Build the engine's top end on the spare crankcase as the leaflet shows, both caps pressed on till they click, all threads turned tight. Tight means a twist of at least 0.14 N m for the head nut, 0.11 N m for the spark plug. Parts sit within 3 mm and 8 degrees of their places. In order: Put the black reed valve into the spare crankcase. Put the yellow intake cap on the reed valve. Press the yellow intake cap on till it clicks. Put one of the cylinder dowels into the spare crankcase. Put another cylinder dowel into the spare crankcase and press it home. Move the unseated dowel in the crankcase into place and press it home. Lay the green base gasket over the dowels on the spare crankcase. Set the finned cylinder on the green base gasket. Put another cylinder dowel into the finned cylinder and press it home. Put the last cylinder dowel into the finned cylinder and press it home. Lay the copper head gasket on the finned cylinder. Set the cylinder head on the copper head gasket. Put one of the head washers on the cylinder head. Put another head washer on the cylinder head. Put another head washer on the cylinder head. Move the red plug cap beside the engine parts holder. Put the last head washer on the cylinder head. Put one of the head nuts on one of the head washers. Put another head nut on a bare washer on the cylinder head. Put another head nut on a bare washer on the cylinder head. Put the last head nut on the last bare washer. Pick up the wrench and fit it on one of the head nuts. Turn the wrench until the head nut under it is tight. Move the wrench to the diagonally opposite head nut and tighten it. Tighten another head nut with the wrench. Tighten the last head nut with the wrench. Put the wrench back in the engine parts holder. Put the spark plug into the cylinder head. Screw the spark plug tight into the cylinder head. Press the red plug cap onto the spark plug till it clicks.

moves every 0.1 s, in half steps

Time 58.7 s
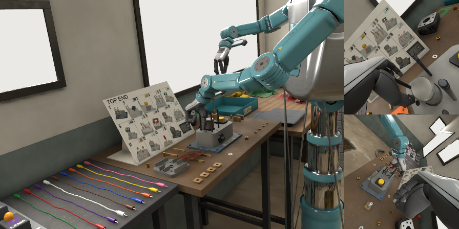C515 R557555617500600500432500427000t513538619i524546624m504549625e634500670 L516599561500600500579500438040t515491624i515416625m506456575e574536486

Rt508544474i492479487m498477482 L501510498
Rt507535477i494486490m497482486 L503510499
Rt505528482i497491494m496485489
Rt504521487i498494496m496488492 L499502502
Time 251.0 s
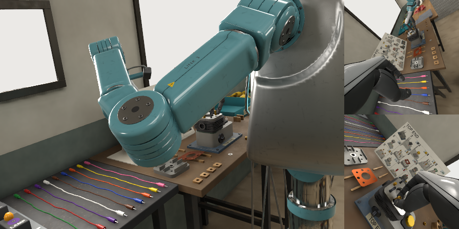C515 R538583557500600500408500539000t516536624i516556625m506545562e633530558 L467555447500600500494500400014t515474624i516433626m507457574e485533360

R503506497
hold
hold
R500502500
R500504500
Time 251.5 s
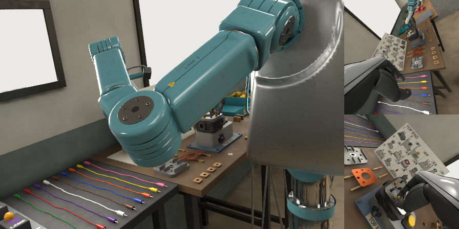C515 R538584557498600501408498539000t516536624i516556625m506545562e634530558 L467555447500600500494500400014t515474624i516433626m507457574e485533360

R500508500
R498508499
hold
hold
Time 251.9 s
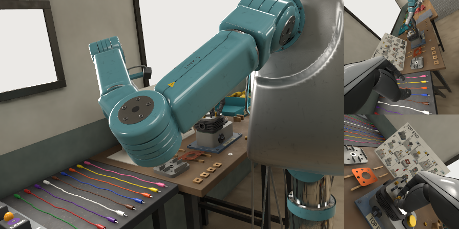C515 R538585557498600501408498539000t516536624i516556625m506545562e633531558 L467555446500600500494500400014t515474624i516433626m507457574e485533360

hold
Rt501505499i501496499
Rt500501500i500500501
Rt500499500i500501500
Rt500499500i500502500
Rt500498499i499502499
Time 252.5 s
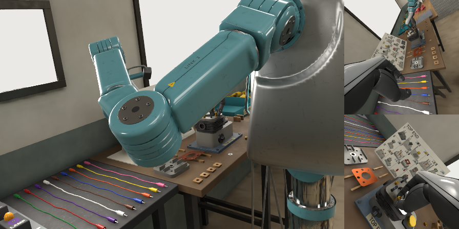C515 R538585557498600501408498539002t515535624i516557625m506545562e633531558 L467555446500600500494500400014t515474624i516433626m507457574e485533360

Rt500498500i499503500
Rt500498500i499504500
hold
Ri499504500
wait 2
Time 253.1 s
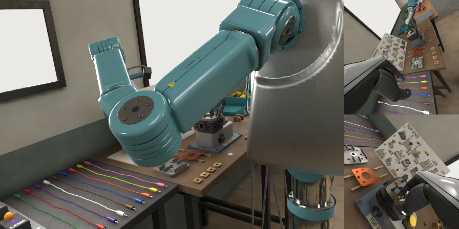C515 R538585556498600501408498539005t515532624i516560624m506545562e633531558 L467555446500600500494500400014t515474624i516433626m507457574e485533360

hold
R500484500i500502501
R497466501t500496500i499506501m500500502
R487462505t500495500i500505501m500499505
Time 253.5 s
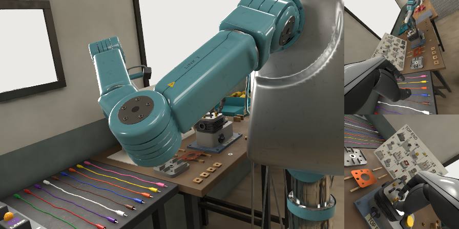C515 R538582557498600501408498539008t515532624i515564625m506545563e633530558 L467555447500600500494500400014t515474624i516433626m507457574e485533360

R477474507499500497500t500495500m500499508
R474490508497500497500m500499504
R479500508m500500502
R489504506m500500502
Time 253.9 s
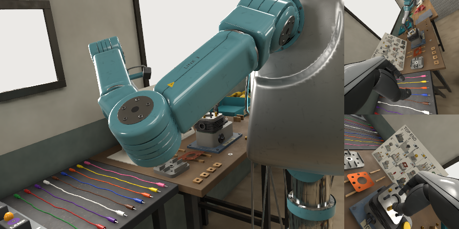C515 R533579558500600500408500539013t515527624i515567626m507544569e629530559 L467555447500600500494500400014t515474624i516433626m507457574e485533360

hold
Rm500500502
Rm500500502
Rm500500502
R501504498m500500502
R501510498m500500502
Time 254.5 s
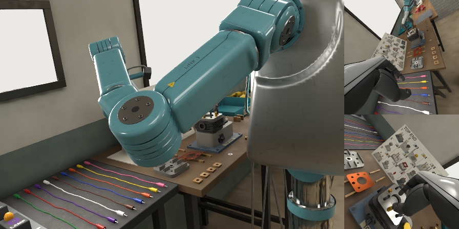C515 R533579558500600500408500539013t515527624i515567626m507543572e628531559 L467555447500600500494500400014t515474624i516433626m507457574e485533360

R503516497
R503516499
R504514500t500499501
hold
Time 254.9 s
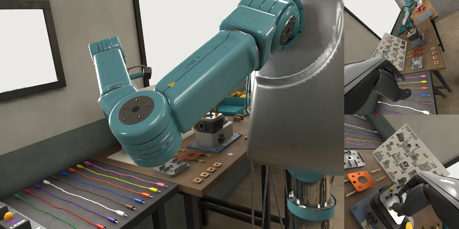C515 R533581558499600500408499539014t515527624i515567626m507543574e628532558 L467555446500600500494500400014t515474624i516433626m507457574e485533360

hold
hold
R501516503
R502520501
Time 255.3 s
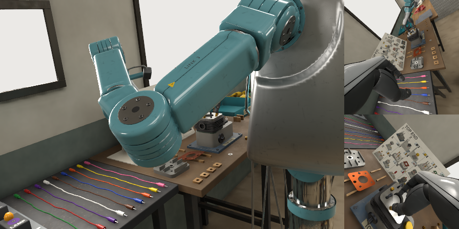C515 R533581558500600500408500539015t515525625i515567626m507543574e629532558 L467555446500600500494500400014t515474624i516433626m507457574e485533360

R502522501
Rt500502500
hold
hold
R504526502t501502500
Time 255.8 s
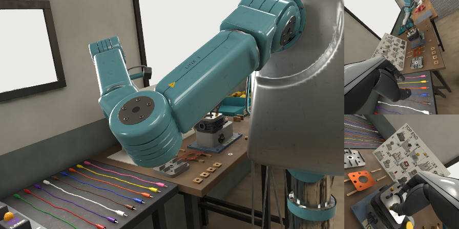C515 R533581558500600500408500539015t514525624i515567626m507543574e628532558 L468555446500600500494500400014t515474624i516433626m507457574e485533360

R504532502
Rt501503500
hold
hold
R500514504t502503500
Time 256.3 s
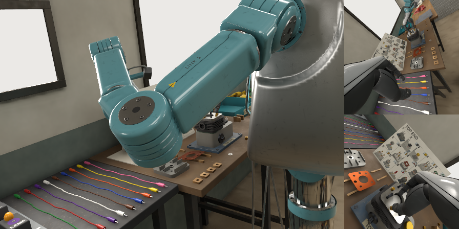C515 R533581558500600500408500539014t514526624i515567626m507543574e628532558 L468555446500600500494500400014t515474624i516433626m507457574e485533360

R498498504
R498480504
R499468502
R500474500t500499500
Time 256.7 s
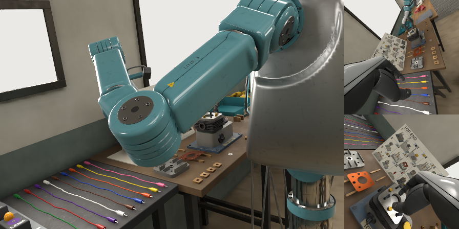C515 R533578558500600500408500539012t516528624i515567626m507543574e628531559 L467555447500600500494500400014t515474624i516433626m507457574e485533361

R500490500500500500500t499498500
hold
hold
hold
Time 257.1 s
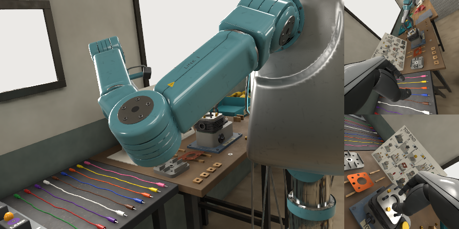C515 R533577558500600500408500539014t515526624i515567626m507543574e628530559 L467555447500600500494500400014t515474624i516433626m507457574e485533360

R502512496
R502524496
R501526498
R498520499
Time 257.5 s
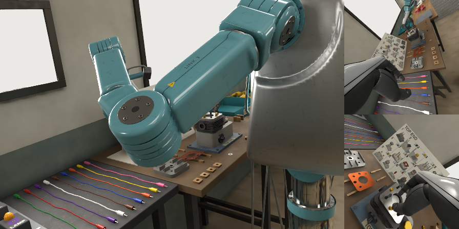C515 R534580558500600500408500539014t515526624i515567626m507543574e629531558 L467555447500600500494500400014t515474624i516433626m507457574e485533360

R495516502
R494512504
R496512505
R498512504
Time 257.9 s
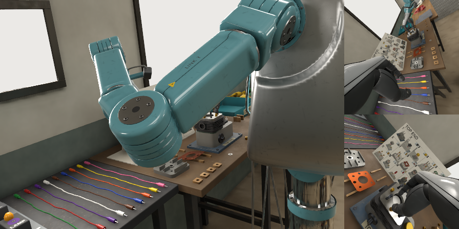C515 R532581558500600500408500539016t515524624i515567626m507543574e627532558 L467555446500600500494500400014t515474624i516433626m507457574e485533360

Rt501503500
Rt501504500
Rt501505500
R501514503
R501522503t501506500
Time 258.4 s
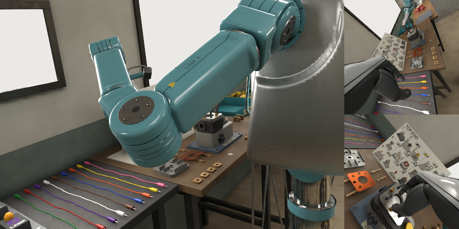C515 R532581558500600500408500539016t515524625i515567626m507543574e627532558 L468555446500600500494500400014t515474624i516433626m507457574e485533360

R501524503t501506499
Rt500505499
hold
R502518501
Rt500503500
hold
R504522502
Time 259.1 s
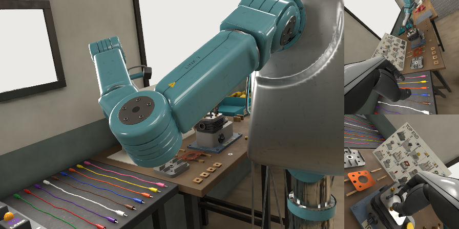C515 R533582558500600500408500539013t515527624i515567626m507543574e627533558 L468555446500600500494500400014t515474624i516433626m507457574e485533360

R505528502t500502500
Re507500499
R505528502
hold
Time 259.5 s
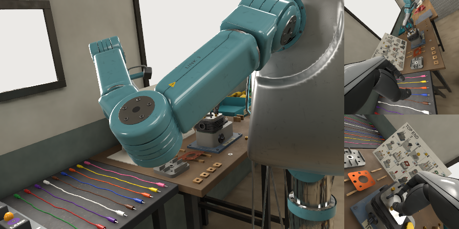C515 R533582558500600500408500539012t515528624i515567626m507543574e628532558 L468555446500600500494500400014t515474624i516433626m507457574e485533360

Rt500500501
hold
R505530502t500499501
R509532504
R510534502t500498501
R509534504t499497501
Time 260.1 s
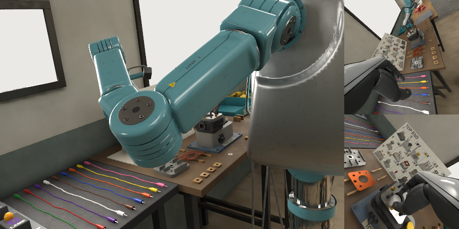C515 R533582558500600500408500539011t516530624i515567626m507543574e628531558 L468555446500600500494500400014t515474624i516433626m507457574e485533360

R507534503
Rt499495501
hold
R505532502t498494501
R504522502t498493502
R502508501
